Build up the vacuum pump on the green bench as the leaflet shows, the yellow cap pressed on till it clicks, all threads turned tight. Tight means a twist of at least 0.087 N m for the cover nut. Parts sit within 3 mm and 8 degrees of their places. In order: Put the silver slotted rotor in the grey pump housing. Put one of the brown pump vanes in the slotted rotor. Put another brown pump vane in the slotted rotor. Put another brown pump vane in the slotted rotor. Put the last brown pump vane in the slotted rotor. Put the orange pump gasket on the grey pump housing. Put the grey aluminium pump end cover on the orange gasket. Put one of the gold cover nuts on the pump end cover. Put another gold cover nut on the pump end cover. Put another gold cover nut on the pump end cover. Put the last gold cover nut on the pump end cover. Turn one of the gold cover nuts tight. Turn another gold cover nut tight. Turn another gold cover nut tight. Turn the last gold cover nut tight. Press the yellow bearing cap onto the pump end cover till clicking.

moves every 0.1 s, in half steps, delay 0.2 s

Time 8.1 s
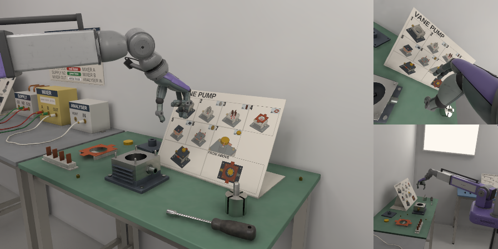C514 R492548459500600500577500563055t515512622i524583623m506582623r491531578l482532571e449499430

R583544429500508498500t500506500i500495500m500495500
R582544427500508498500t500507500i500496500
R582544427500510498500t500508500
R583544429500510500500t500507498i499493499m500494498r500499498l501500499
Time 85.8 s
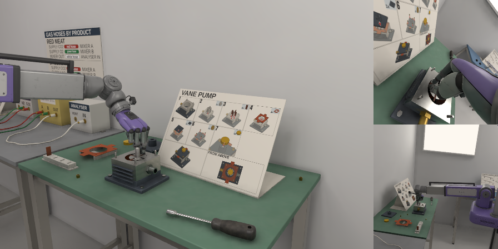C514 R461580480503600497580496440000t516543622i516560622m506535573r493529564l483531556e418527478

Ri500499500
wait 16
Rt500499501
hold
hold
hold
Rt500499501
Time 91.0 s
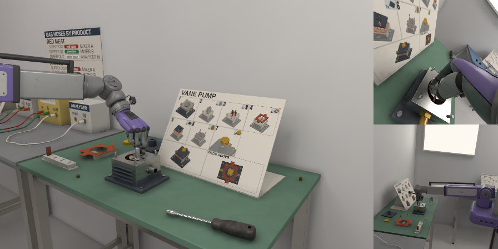C514 R461580480503600497580496440000t516541623i516559622m506535573r493529564l483531556e418527478

Rt498481500i499507501m500501507l499501510
Rt497480500r499503506l500500505
Rt498484500i500502500m500501503r499502505l500500506
Rt500487500m500501503r500501503l500500505
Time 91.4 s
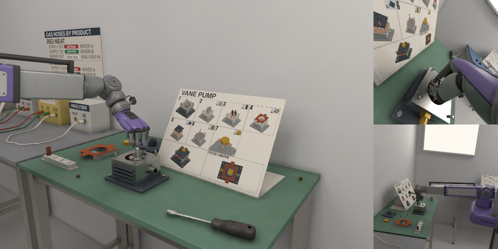C514 R461580480503600497580496440002t515533622i515565623m506535579r492529570l483531562e418527478

Rt501489501i500501500r500501503
Rt502491502m500500505r500500502
Rr500500502l501501502
Rt502497502
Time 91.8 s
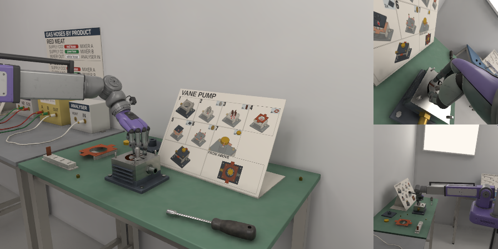C514 R461580480503600497580496440013t513523621i515567623m506536583r492531575l482531568e418527477

R500502500t503499501r500500501l500501502
Rt503500501
Rt503501501l500501501
R500498500500498500500t502501500i500498500
R502476500500496500500t502506500
R500446500500492500500t501508499
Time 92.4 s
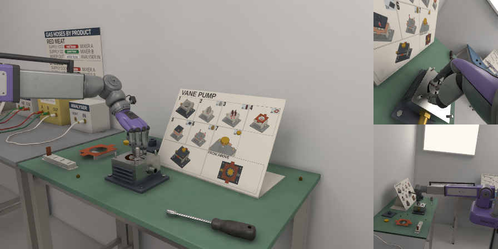C514 R461580480502600498580497440015t513521623i515567623m506536587r491532578l482532570e418527477

R494412501500490500500
R484398502500488500500t500506498i501494499m500500499r500499499
R458406514500488500500t500501500i500499500m501500500r500499500
R431428526t500501500i500501500
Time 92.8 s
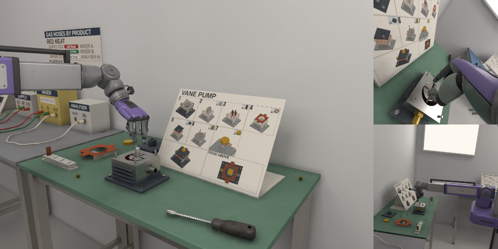C514 R461568481502600498583497445007t515529622i515565623m506536587r491532578l482532570e417519477

R406462538m500500501
R395488542
R389504544500502502500r500500499
R389508544500504502500
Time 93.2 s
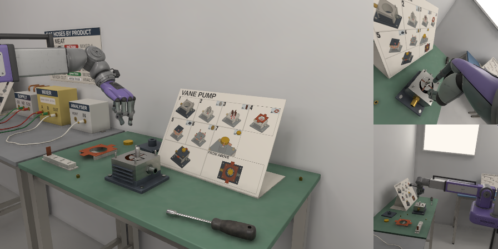C514 R448557486503600498586497448005t515530622i516565623m506536587r492531578l482532570e406508478

R391510544
R389512544502504502500
R389512542502504502500
R391512542
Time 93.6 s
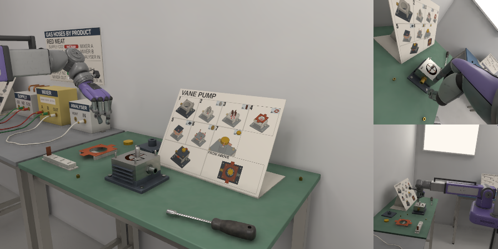C514 R427558495502600498585497447005t515530622i516565623m506536587r492531578l482532570e389509485

R391510544500504502500
R391510544
R391510544503504504500
R391510544503504504500
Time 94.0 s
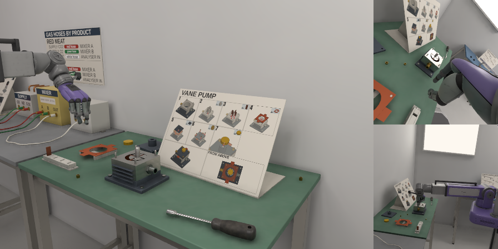C514 R406560504502600499583497445005t515530622i516565623m506536587r492531578l482532570e372510492

R389510544
R389512544500504502500
R395522542500504502500
R403538538
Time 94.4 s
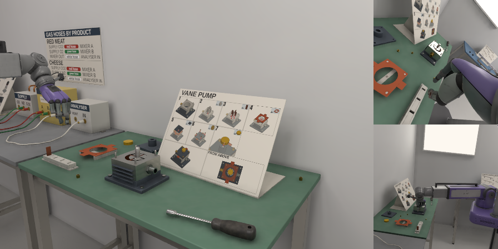C514 R385562513502600499582498443005t515530622i516565623m506536587r492531578l482532570e355512500

R422564532500502502500
R443584522502502502500
R469588511
R488572502
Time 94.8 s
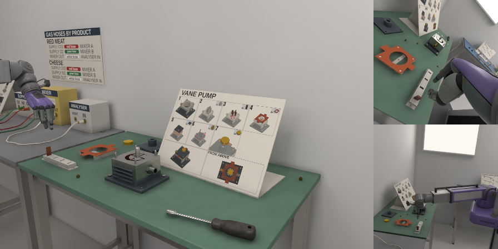C514 R368571520502600499581498441005t515530622i516565623m506536587r492531578l482532570e340517508

R500542498500500502500
hold
hold
hold
